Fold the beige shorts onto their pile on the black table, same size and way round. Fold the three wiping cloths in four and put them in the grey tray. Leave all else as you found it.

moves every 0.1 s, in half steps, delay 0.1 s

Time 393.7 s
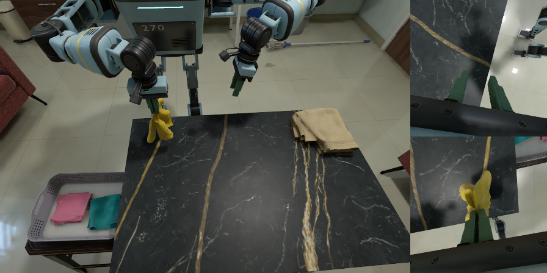C554 R461635376500600501400500492004e391589406 L531636405480598490492508599036e596572464

hold
hold
hold
hold
hold
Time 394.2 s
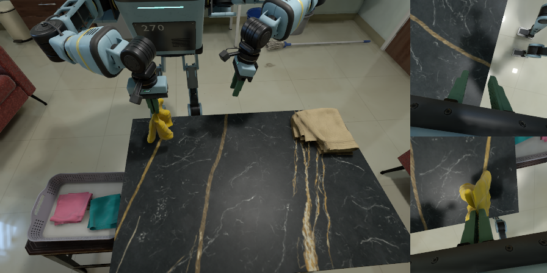C554 R461635376500600501400500492004e391589406 L531636405480598490492508599036e596572464

B505497500
B516492500
B529485500
B541479500
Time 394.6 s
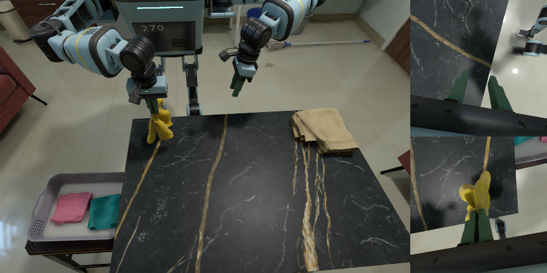C554 R460635373500600500400500492004e388588400 L529636402480597490492509599036e594572458

B549475500
B553473500
B553473499
B550475499
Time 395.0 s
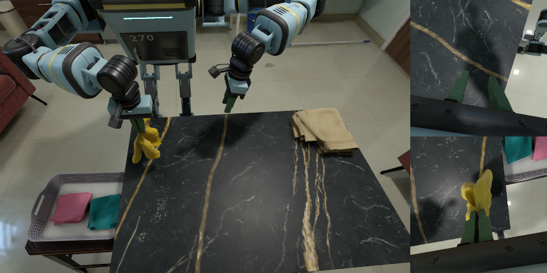C554 R450635350500600501400500492004e379589377 L520636379480598490492508599036e584572434

B542479500
B532484500
R502498504498500500500 B519490500
hold
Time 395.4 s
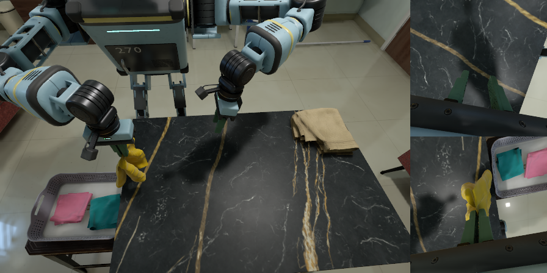C554 R443636332500600501400500492004e372589362 L512637361480598491492508599036e578572419

hold
hold
hold
hold
